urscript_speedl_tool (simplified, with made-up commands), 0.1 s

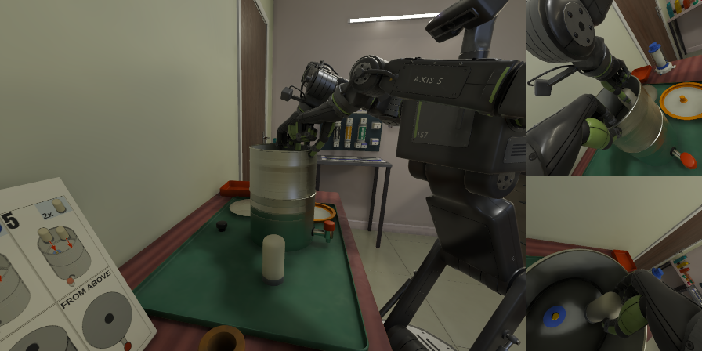R 76 105 723, -1 100 0, -57 0 82, 30, tips 13 15 124, 16 76 125, 7 44 71, -9 40 63, -21 39 56. L 121 78 603, -17 97 20, 61 26 -75, 0, tips 16 -42 123, 17 -54 125, 6 -45 62, -10 -43 56, -22 -42 51. Base. Camera 359, 0 23 97, 100 -1 0

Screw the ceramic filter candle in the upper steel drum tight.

right: speedl(in_tool([-0.004, 0.001, 0.007, -0.06, -0.05, -0.88]), a=5)
right: rq_move(154)
right: set_thumb([0.009, -0.037, 0.001])
right: set_index([0.005, 0.050, 0.001])
right: set_middle([0.000, -0.001, 0.014])
right: set_ring([0.000, 0.000, 0.000])
right: set_little([-0.003, -0.001, 0.017])
left: speedl(in_tool([0.000, 0.000, 0.000, 0.00, 0.00, 0.00]), a=5)
left: rq_move(255)
left: set_thumb([0.000, 0.000, 0.000])
left: set_index([0.000, 0.000, 0.000])
left: set_middle([0.000, 0.000, 0.000])
left: set_ring([0.000, 0.000, 0.000])
left: set_little([0.000, 0.000, 0.000])
set_base([0.000, 0.000, 0.00])
